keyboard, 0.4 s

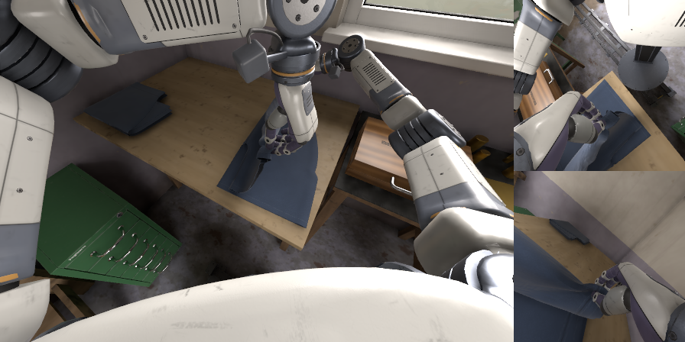R 116 355 647, -37 91 17, -83 -41 38, 0, tips 21 48 121, 24 63 126, 4 59 125, -12 54 122, -28 55 109. L 27 261 259, -44 86 26, -74 -51 43, 0, tips 18 -50 120, 16 -62 126, 4 -54 124, -12 -52 122, -27 -53 110. Base. Head -9 54. Camera 468, 0 81 59, 100 0 0

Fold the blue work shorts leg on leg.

R> a22 r12 w12 k1 e2 l1 L> a49 r32 w25 k2 q1 l4
